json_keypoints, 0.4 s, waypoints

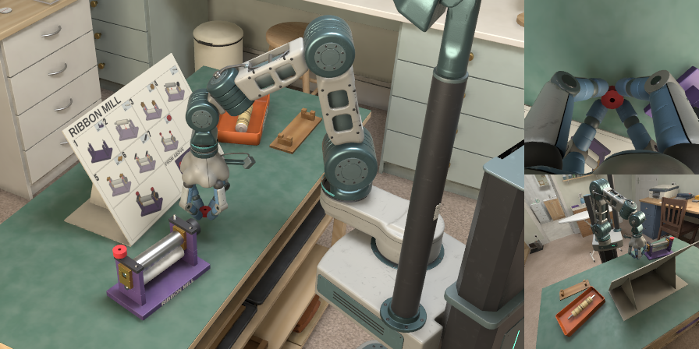R 436 258 66, 1 0 -100, -2 100 0, 21, tips 0 -19 157, 20 0 157, 0 21 158, -20 0 157. Base. Camera -579 1028 1090, 59 -55 -59, -67 -74 2
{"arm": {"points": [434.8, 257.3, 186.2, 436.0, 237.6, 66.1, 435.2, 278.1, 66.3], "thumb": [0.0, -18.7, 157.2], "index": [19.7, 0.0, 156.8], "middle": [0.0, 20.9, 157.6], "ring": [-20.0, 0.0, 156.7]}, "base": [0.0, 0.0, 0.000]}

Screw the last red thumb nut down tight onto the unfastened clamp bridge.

{"arm": {"points": [427.1, 278.1, 236.2, 437.6, 270.2, 116.2, 417.3, 287.2, 116.2], "thumb": [0.0, -5.9, 150.8], "index": [3.0, 0.0, 147.8], "middle": [0.0, 0.9, 147.2], "ring": [-3.3, 0.0, 147.7]}, "base": [0.1, 0.0, 0.000]}
